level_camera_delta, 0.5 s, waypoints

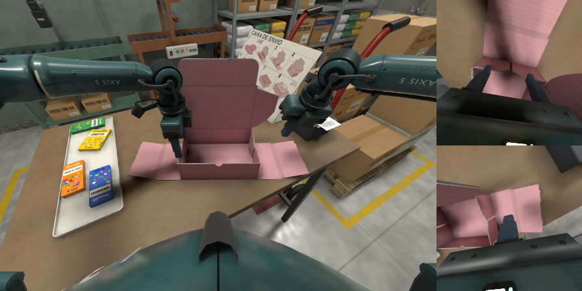R 204 330 380, -16 96 21, 99 15 3, 0. L -116 364 363, 0 100 -1, -1 1 100, 75. Base. Head 0 46. Camera 450, 0 71 70, 100 0 0

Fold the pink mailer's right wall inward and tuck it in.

R592555494480497521500 L500515502501500500499 B500500500
